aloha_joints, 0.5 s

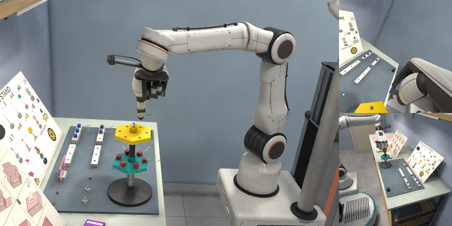R joints -22 2 92 -81 126 67, 510 33 252, 1 -4 -100, -3 -100 4, 0, tips 21 50 176, 23 79 178, 9 64 90, -15 60 80, -31 59 72. Torso joints 334. Base. Camera 543 1111 721, -11 -91 -40, -99 8 9
[-0.391, 0.035, 1.603, -1.417, 2.205, 1.170, 0.00, 0.021, 0.050, 0.176, 0.023, 0.079, 0.178, 0.009, 0.064, 0.090, -0.015, 0.060, 0.080, -0.031, 0.059, 0.072, 0.334, 0.000, 0.000, 0.000]

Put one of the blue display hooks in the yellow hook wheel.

[-0.575, 0.132, 1.375, -1.703, 2.648, 0.923, 0.00, 0.022, 0.060, 0.174, 0.024, 0.070, 0.175, 0.009, 0.063, 0.090, -0.014, 0.060, 0.080, -0.031, 0.059, 0.072, 0.334, 0.000, 0.000, 0.000]
